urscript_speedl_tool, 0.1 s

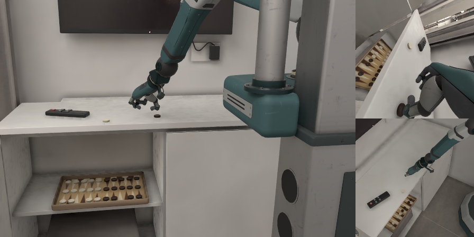R -118 329 1330, 14 86 49, -96 0 28, 24, tips 16 19 106, 16 74 107, 6 44 74. Camera 1091, 0 26 96, 100 -1 0

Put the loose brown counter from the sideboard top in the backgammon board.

speedl(in_tool([-0.064, -0.078, 0.038, 0.09, -0.01, 0.14]), a=5)
rq_move(190)
set_thumb([0.000, 0.000, 0.000])
set_index([0.000, 0.000, 0.000])
set_middle([0.000, 0.000, 0.000])
